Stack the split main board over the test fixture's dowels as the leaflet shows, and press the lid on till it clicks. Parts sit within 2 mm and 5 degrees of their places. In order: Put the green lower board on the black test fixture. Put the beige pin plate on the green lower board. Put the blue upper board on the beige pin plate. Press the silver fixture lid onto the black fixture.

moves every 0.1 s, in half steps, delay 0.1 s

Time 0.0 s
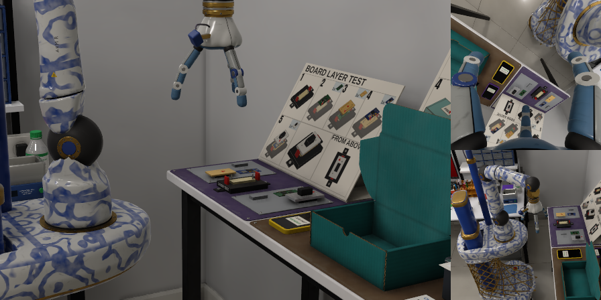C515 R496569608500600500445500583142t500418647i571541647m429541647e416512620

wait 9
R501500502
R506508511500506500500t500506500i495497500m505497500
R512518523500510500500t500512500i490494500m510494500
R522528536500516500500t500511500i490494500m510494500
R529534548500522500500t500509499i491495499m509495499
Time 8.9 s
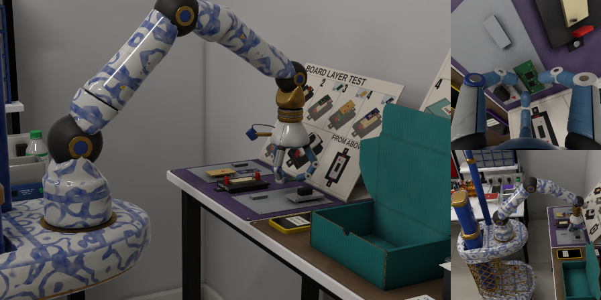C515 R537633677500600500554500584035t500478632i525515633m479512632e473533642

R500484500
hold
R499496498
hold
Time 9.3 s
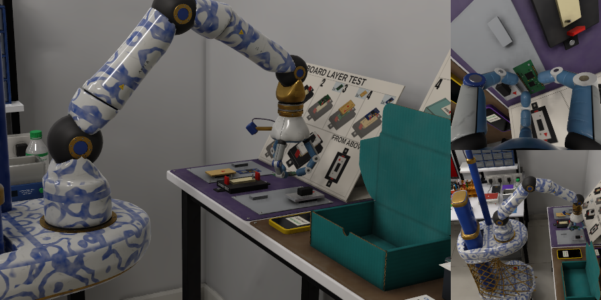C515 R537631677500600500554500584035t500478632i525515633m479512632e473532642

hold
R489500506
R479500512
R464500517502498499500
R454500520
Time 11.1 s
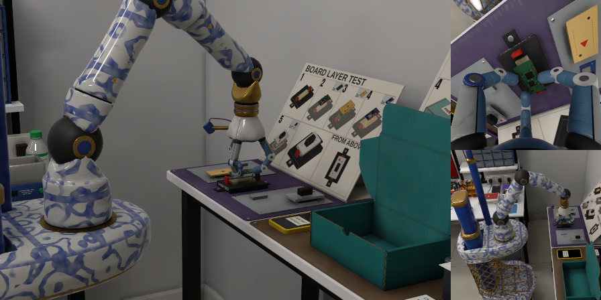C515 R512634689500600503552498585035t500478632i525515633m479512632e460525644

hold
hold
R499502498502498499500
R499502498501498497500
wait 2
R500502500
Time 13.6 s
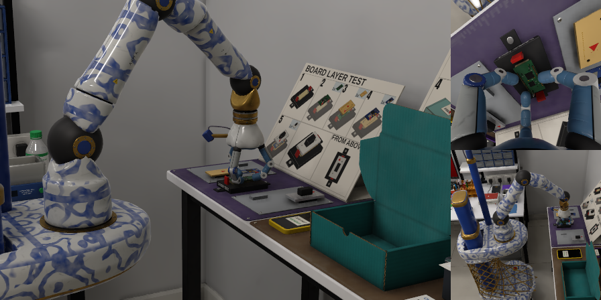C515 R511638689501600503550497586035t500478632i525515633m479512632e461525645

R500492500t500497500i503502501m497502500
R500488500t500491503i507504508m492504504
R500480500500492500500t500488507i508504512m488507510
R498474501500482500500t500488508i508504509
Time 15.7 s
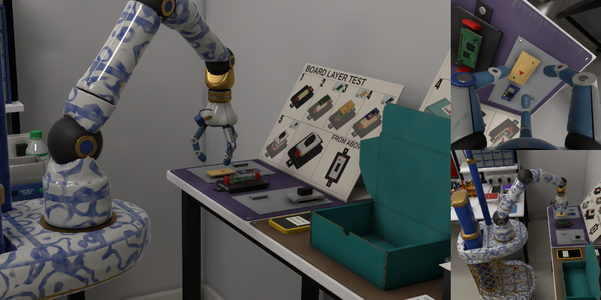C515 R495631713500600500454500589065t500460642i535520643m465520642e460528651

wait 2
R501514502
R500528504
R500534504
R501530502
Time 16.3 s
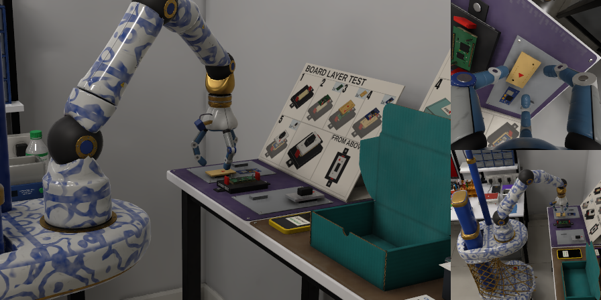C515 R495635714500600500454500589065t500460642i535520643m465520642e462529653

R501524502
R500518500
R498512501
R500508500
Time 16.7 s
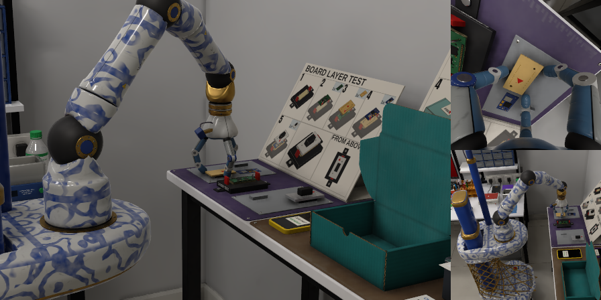C515 R495640714500600500454500589065t500460642i535520642m465520642e464531655

R500504500499500498500
hold
Ri499499500
hold
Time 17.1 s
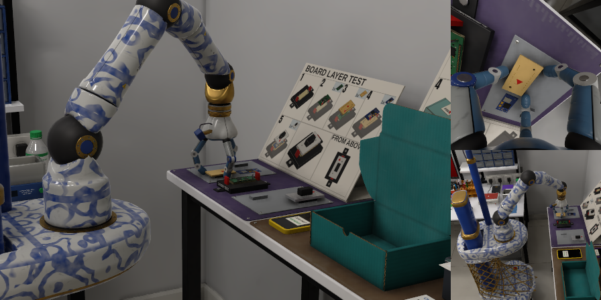C515 R495640714500600500454500589064t500460642i535520642m465520641e463531655

hold
Rt500504496i495497494m505497494
Rt500505494
Ri496498494m504498494
Rt500502499i499500500m501500500
Rt500501504i497498501m503498501
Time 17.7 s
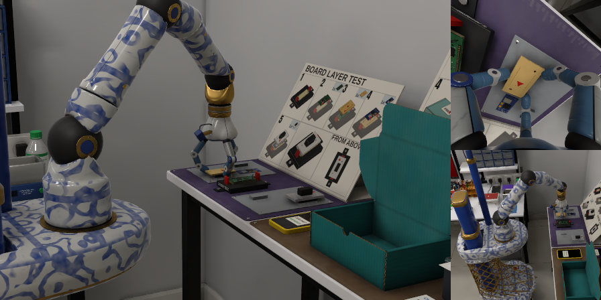C515 R495640714500600500454500589055t500464637i530518636m470518636e463531655

Rt500501503i497497501
Rt500503500i496496498m504497498
R500498500i497498497
R500496500t500504497m503498497
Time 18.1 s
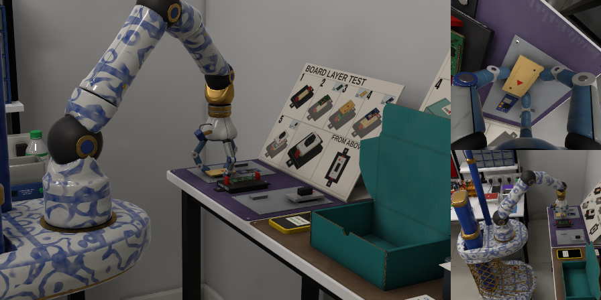C515 R495640714500600500454501589051t500464640i527516636m473516636e463531655

R499492498i498498498
R499488498
R500486500
R500480500
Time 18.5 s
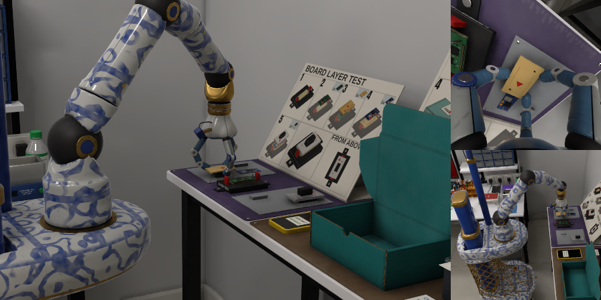C515 R495638714500600500454501589049t500464638i526516635m474516634e463530654

R500476500
R500476500t500502499i500498499m499499500
R500482500i500499500
R500488500
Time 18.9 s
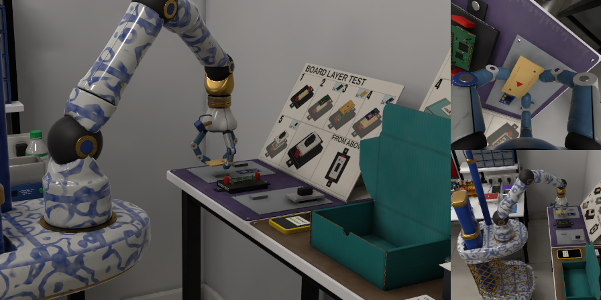C515 R495634714500600500454501589050t500463638i527516634m474516634e461529653

Ri499499500m500499500
Rt500504499i498498499m501499499
Rt500505498i497497497m503498497
Rt500505497
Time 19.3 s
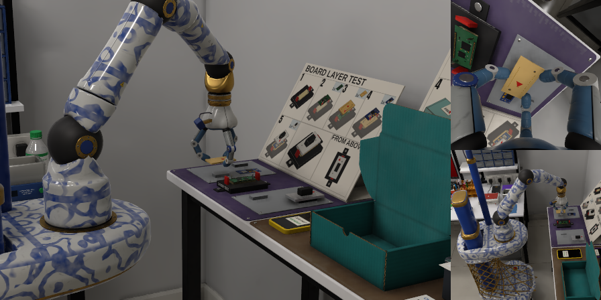C515 R495633714500600500454501589049t500464638i526516633m475516633e461529653

R503498496
R507494487t500504498i500499499m499498500
R514492476501500502500t500503499m499499500
R522490465499500503500i501499500m499499500
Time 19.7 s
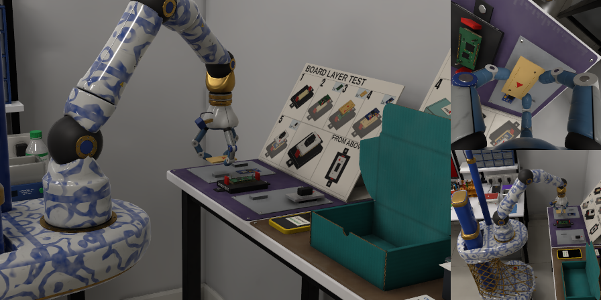C515 R498632711500600500454500589049t500464637i526516632m474516632e461528651

R528492455t500502499i501499500m499499500
R535494442498498501500
R536498441499498503500m499499500
R534504445497500504500i501499500
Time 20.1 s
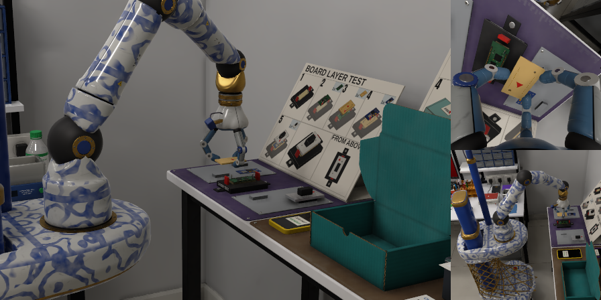C515 R505631699498600499453500588050t500464636i526517632m474517633e462526645

R528508455
R519510469498500501500
R512510480t500502500
R508510486498500501500
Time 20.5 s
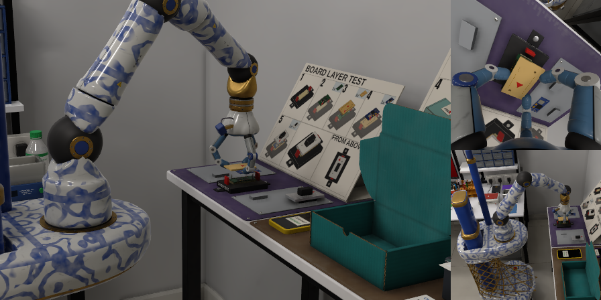C515 R508633694497600498453500588050t500464637i526517633m474517633e464526643

R505506493
R503502496
hold
hold
hold
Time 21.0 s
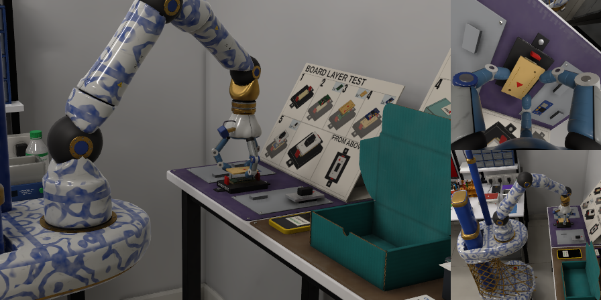C515 R509634692497600498453501588050t500463637i526517633m474517633e465527643

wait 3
R500502504498500496500
R501506506498500492500
R500508504
R501504502498500496500
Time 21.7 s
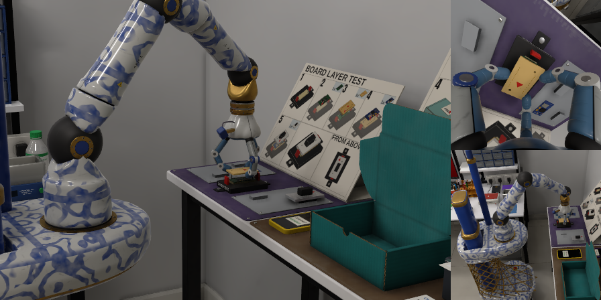C515 R509635693500600497454503588050t500463637i526517633m474517633e464527644

R500502500
R500502500
R499502498
R500502500
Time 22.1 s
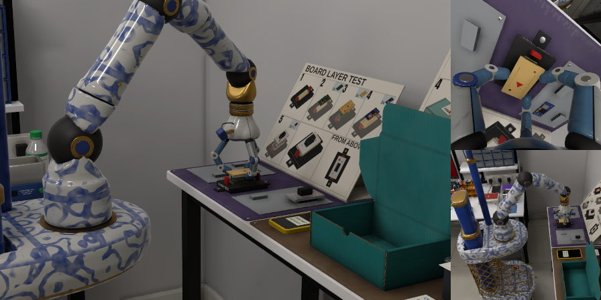C515 R509635693501600496453504588050t500463637i526517633m474517633e464527644

R500502500
R500504500
R500506500
R500506500
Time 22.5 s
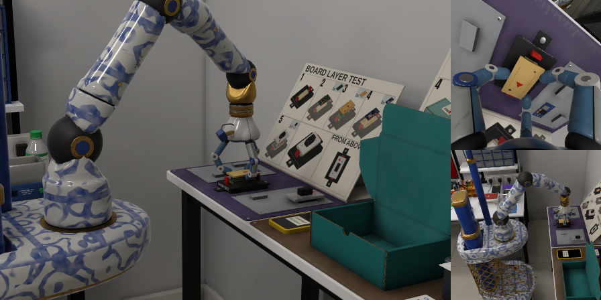C515 R509637693501600496453504588050t500463637i526517633m474517633e465527645

R500506500
R500508500
R500508500
R500508500
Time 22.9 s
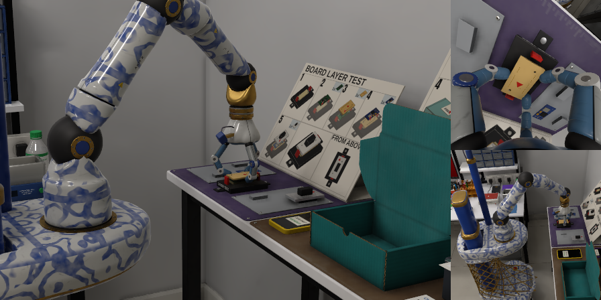C515 R509638693501600496453504588050t500463637i527517633m474516632e465528645

hold
hold
hold
R500498500t500501499
R500496500t500500499i500500501m501500500
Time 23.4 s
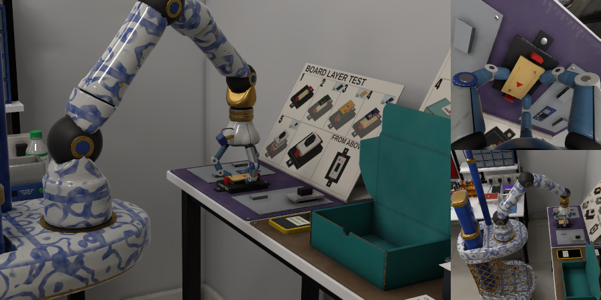C515 R509639693501600496453504588050t500463637i527517633m474516632e465528645

R500494500t500499501i501501500m499501500
R500492500t500499502i502501502m498501502
R500492500t500498503i503501503m497501503
R500492500t500496504i503502504m497501504
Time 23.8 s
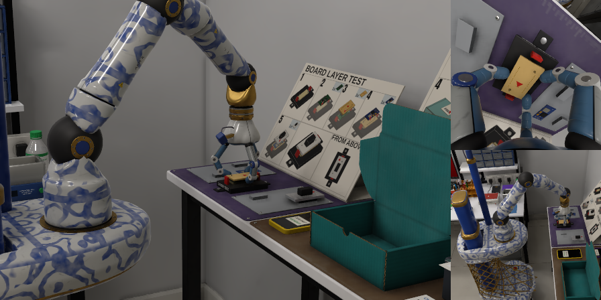C515 R509637693501600496453504588055t500461639i529518635m472518634e465528645

R500490500t500498503i504502506m495502506
R500484500t500500501i504501505
R499474503
R500466509501500502500t500502499m499500501
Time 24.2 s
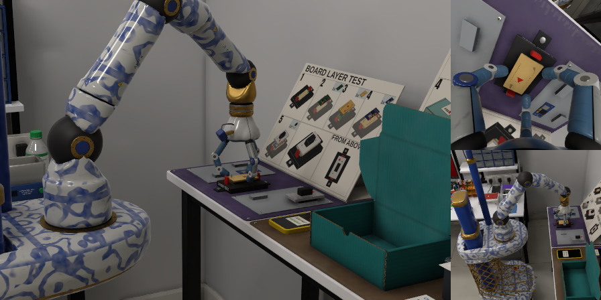C515 R509634694501600496453504588062t500460642i533520641m467520640e464527644

R505468529503500501500
R509474554
R512486585
R514496600503500501500
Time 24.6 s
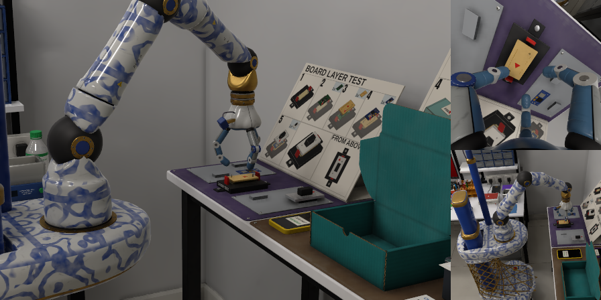C515 R511628704501600497453503588062t500461641i534520641m467520640e465529648

R514506593
R512510576
R507512555504500498500
R506512540504500500500
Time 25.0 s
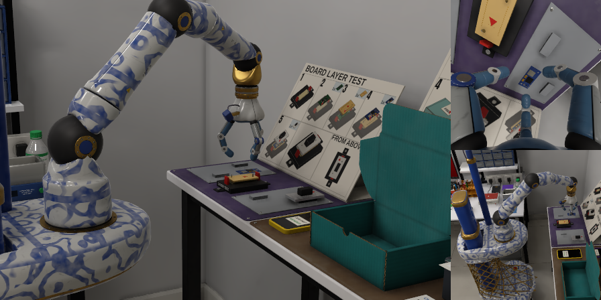C515 R513630721500600498454502589062t500461641i534520641m467520640e470538659

R505508525
R502506517
R500502509502500499500
hold
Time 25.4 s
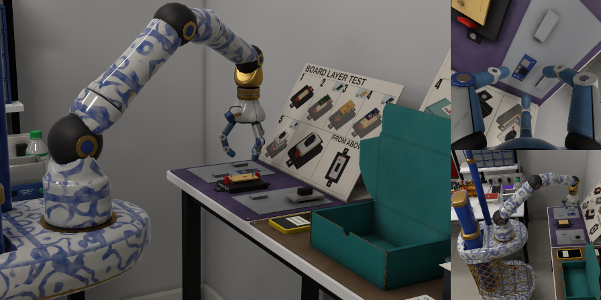C515 R513631725500600499454501589062t500461641i534520641m467520640e472541661

hold
R500500500
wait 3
R500508500t500504496i496497494m504497494
R502520499500502500500t500505494
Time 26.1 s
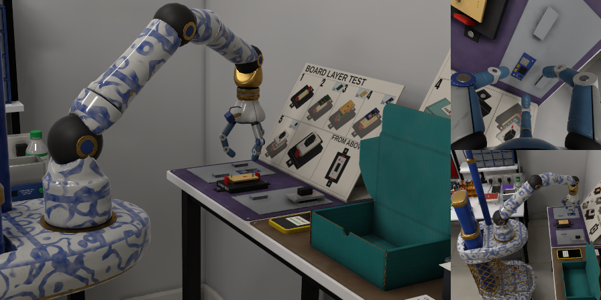C515 R514631725500600500454500589061t500462641i533519641m467519640e472541661

R502532499t500504496i499500500m501500500
R503538501500502500500t500504499i494497499m506497499
R500534500500502500500t500497502i499500498m501500498
R500526500t500500499i500500499m500500499
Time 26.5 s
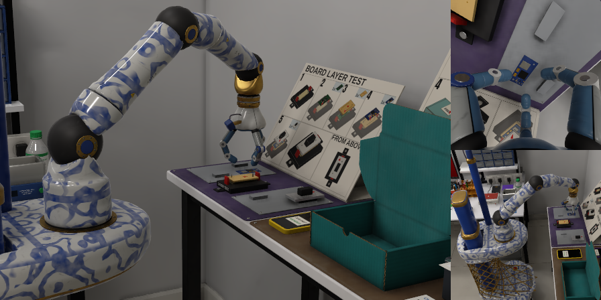C515 R514638725500600500455500589049t500468636i528516637m472516636e473544663

R500516500502502499500t500504499i495497497m505497497
R500512500t500500499i501500499m499500500
R500508500500502500500t500501499i498499498m502498498
R500506500500502500500t500498499i503502500m497502500
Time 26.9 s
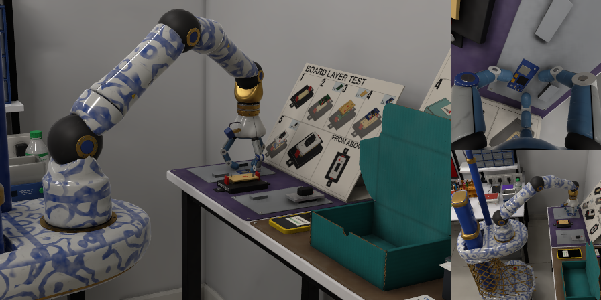C515 R514642725500600500456500590046t500468635i527515634m474515634e474544663

R500504500500502500500
Rt500498500
Ri502501501
Ri502501501
Ri503501501m499501501
Ri503502501m498501501
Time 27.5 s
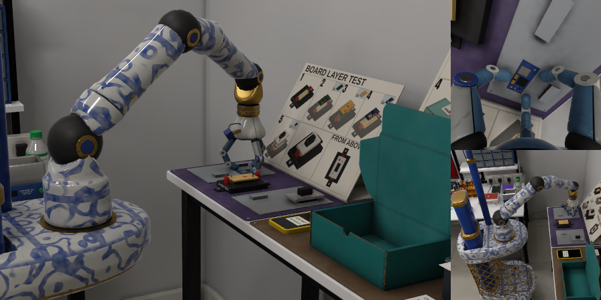C515 R514642725500600500457500590050t500466634i529516634m472517634e474545663

Rt500503499i499499499m502499499
R500504500t500506499i496498499m504498499
hold
R500504500i496498500m504497500
R500506500i496498500m504497500
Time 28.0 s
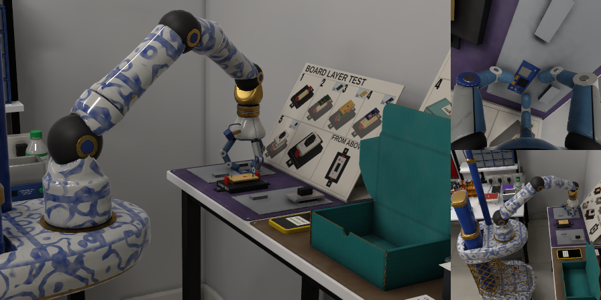C515 R514643726500600500457500590041t500472633i525514632m476514633e474545663

Rt500502500i496498500m504497500
Rt500504499i499499499m501499499
Ri499499499m501499499
Rt500504499
R500502500m501498499
R500500500
R500498500
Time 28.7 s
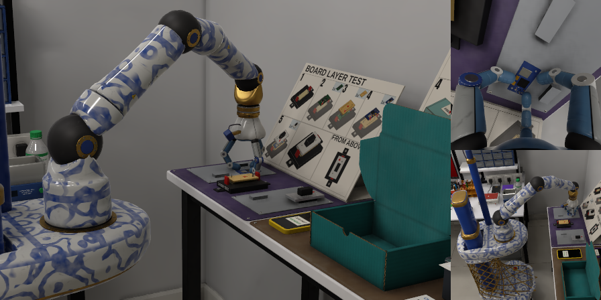C515 R514643725500600500457500590038t500473632i522514632m478514632e474545663

R500494500
R500486500
R500478500
R499472498i500497500
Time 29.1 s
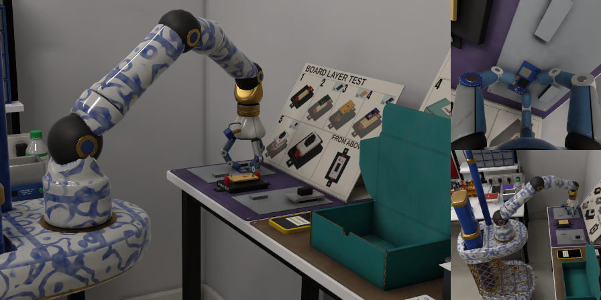C515 R514640725500600500457500590037t500473633i522514632m478514632e473544663

R500466500
R500464500
R500468500
R500476500i499498499
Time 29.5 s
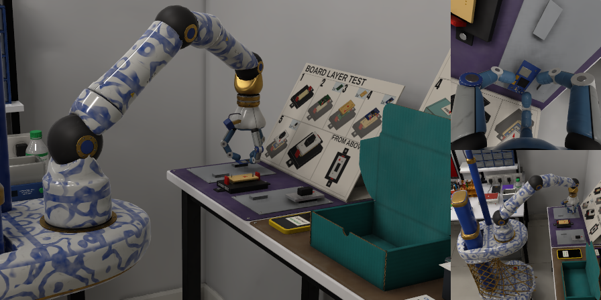C515 R514634725500600500457500590037t500473633i523514632m478514632e472541661

R500482500
hold
hold
hold
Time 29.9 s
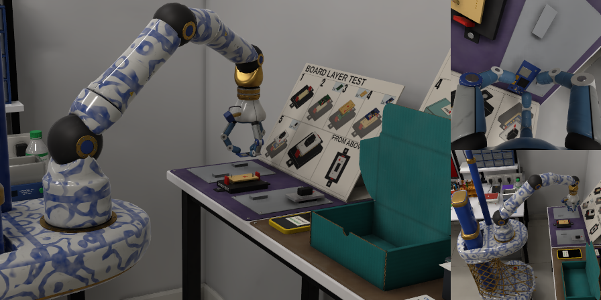C515 R514631725500600500457500590037t500473633i522514632m478514632e471541661

R497500486
R495500471498498501500
R494498455497498499500
R492498443497498499500
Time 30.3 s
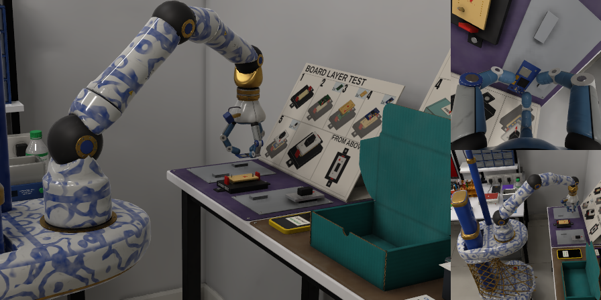C515 R513631721500600500456500590037t500473633i522514632m478514632e470538658

R488500424496498500500
R486500412
R487502414496500500500
R488504424496498500500
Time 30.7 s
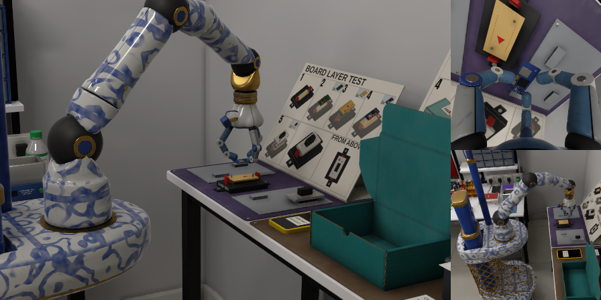C515 R511631705501600498455502589037t500473633i522514632m478514632e466529648

R493508445
R495508462496498500500
R495506475
R498506483
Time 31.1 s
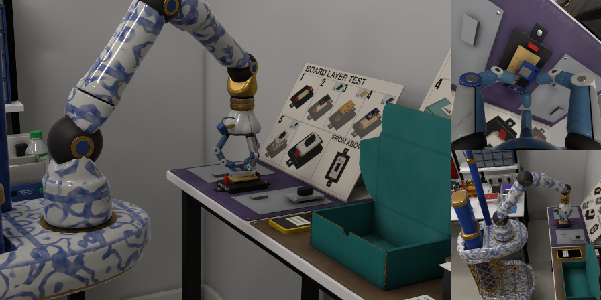C515 R509633694501600496454504589037t500473633i522514632m478514632e463527644

R500504491498500501500
hold
hold
hold
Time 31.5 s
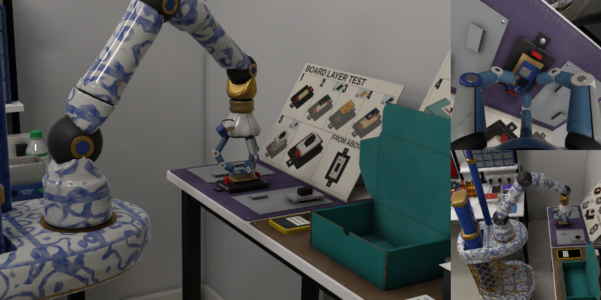C515 R509633693501600495454505589037t500473633i522514632m478514632e464527644

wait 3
R499500498499500498500
R499502498
hold
R500502500
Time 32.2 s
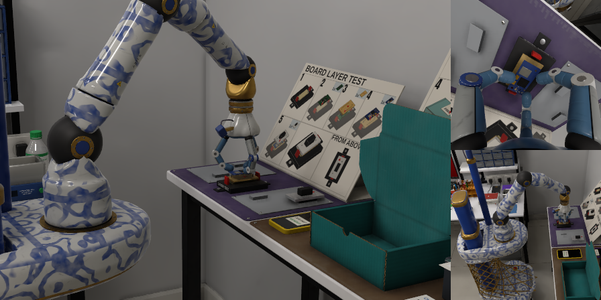C515 R509634693502600494454506589037t500473633i522514632m478514632e463526644

R500502500
R500502500
R500504500
R500504500
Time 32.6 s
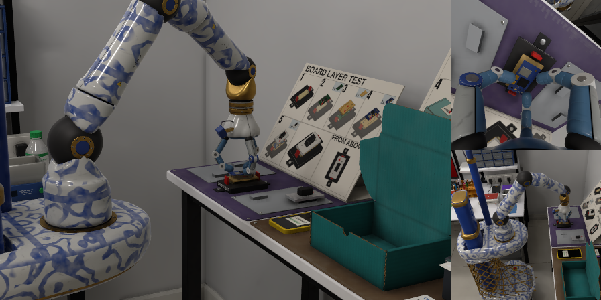C515 R509635693501600494454506589037t500473633i522514632m478514632e464527644

R500506500
R500506500
R500508500
R500508500
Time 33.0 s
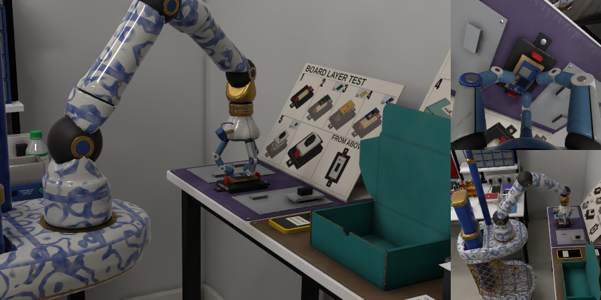C515 R509636693502600494454506589037t500473633i522514632m478514632e464527645

R500506500
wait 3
R500498500t500502499i500499500m500499500
Rt500501500i499500500m501500500
R500496500t500499500i501501500m499501500
R500494500t500498500i502501500m498501500
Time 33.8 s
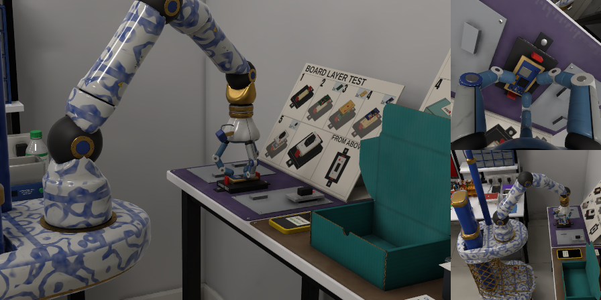C515 R509636693502600494454506589037t500473633i522514632m478514632e464527645

R500492500t500497500i503501500m497501500
R500488500500502500500t500497499i503501500m497501500
R501480497500506500500m497501500
R506472494502510499500m498500501
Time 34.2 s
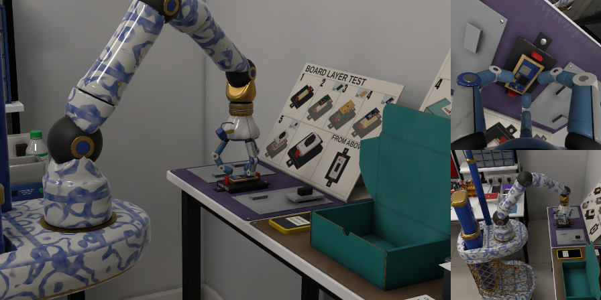C515 R509634692502600494456506589044t500469633i525516632m475515632e463526644

R521470484503514501500i501500500
R537472473503518501500
R556482460503520501500
R567494452501518502500
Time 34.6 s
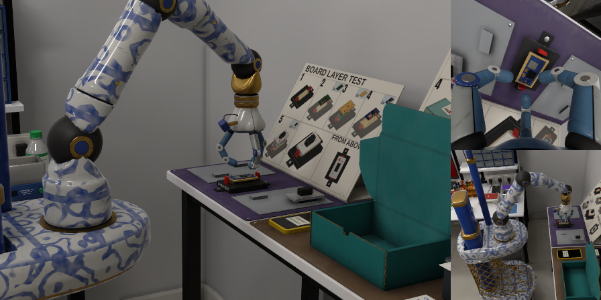C515 R517628687501600496467504594046t500469632i526516632m474515633e464526641

R576500447500518500500
R577500444502518499500
R575500445504520498500
R573502446502520499500
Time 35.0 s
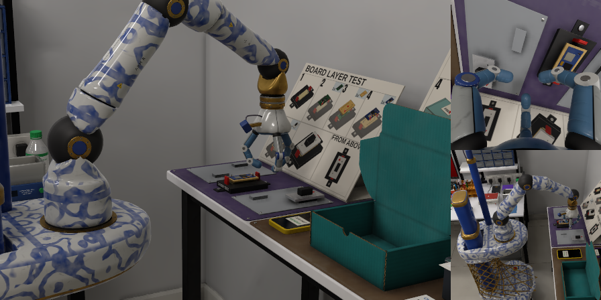C515 R533628676500600497480502598046t500469632i526516632m474515633e471530638

R564504454502518499500
R552504462502518499500
R538502470502518499500
R528502480502518499500
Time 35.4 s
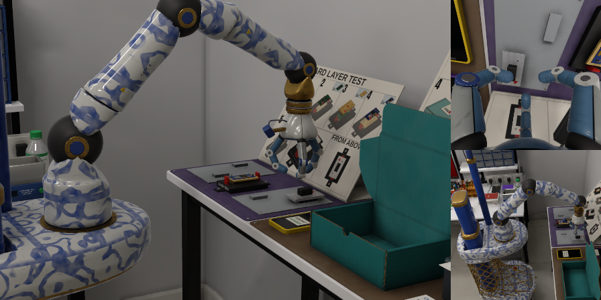C515 R544629668499600499493501600046t500469632i526516632m474515633e477534635

R518500488504516498500
R511502492502514499500
R506500494
hold
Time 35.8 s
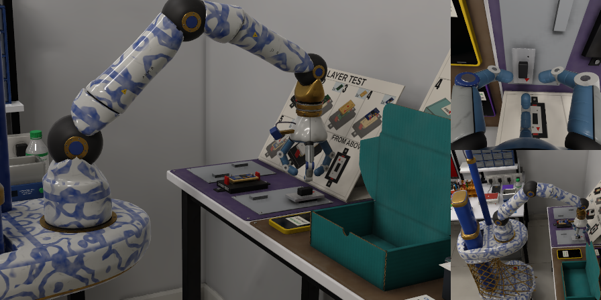C515 R547629666499600500503500600046t500469632i526516632m474515633e479535635

hold
hold
hold
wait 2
R499514498
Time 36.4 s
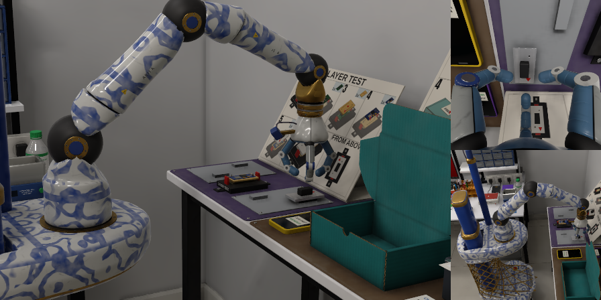C515 R547629666500600500503500600046t500469632i526516632m474515633e479535635

R501528497
R501534497502502499500
R501532497501502497500
R499524498
